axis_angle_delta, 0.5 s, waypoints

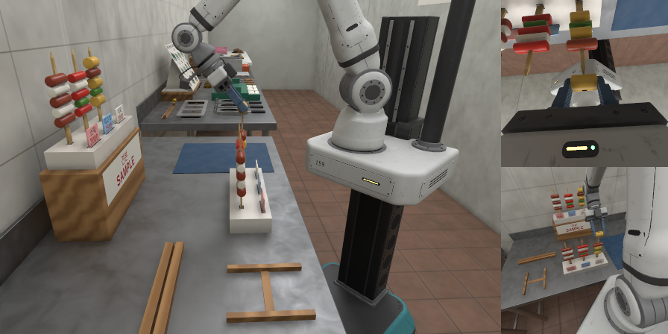R 309 -221 248, -49 40 -78, -64 -77 0, 41. Base. Camera 908 454 451, -63 -67 -39, -73 68 1

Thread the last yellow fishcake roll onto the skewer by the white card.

position: 0.5 -0.5 -3.3; rotation: 0.61 0.79 -0.05 0.9; gripper: 3.3
base: 0.0 0.0 0.0
